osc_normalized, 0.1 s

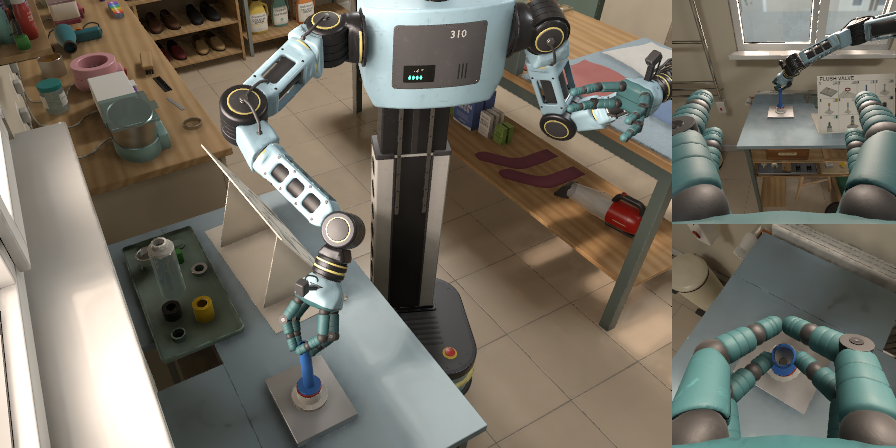R 621 -329 186, 54 -41 -74, -60 -80 0, 0, tips 19 -8 128, 19 6 127, -19 16 131, -19 -16 130. L 331 273 450, 40 -92 -7, -92 -40 -2, 112, tips 19 66 131, 19 -66 131, -19 -66 131, -19 66 131. Base. Camera 1267 -291 1015, -76 4 -65, 8 100 -3

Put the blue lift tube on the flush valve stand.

[0.000, 0.000, 0.000, 0.000, 0.000, 0.000, 1.00, 0.000, -0.011, 0.002, 0.000, 0.013, 0.002, 0.000, 0.000, 0.000, 0.000, 0.000, 0.000, 0.000, 0.000, 0.000, 0.000, 0.000, 0.000, -1.00, 0.000, 0.000, 0.000, 0.000, 0.000, 0.000, 0.000, 0.000, 0.000, 0.000, 0.000, 0.000, 0.000, 0.000, 0.000]
